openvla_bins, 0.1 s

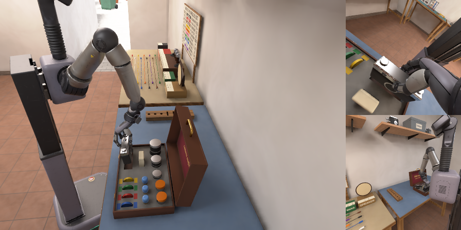R -221 136 1007, 17 94 29, -98 19 -3, 30, tips 13 17 104, 20 60 105, 6 60 105, -8 36 47. Base. Camera 803, 4 -83 -56

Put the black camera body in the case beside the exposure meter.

128 128 128 128 128 128 49 128 128 128 128 128 128 128 128 128 128 128 128 128 128 128
